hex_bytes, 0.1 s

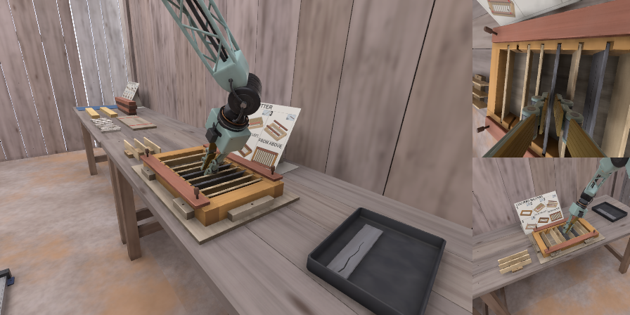R -93 334 800, -35 82 46, 50 58 -65, 14. Camera 388, 1 34 94, 100 -3 0

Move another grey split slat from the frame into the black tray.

800800800800800800FFF
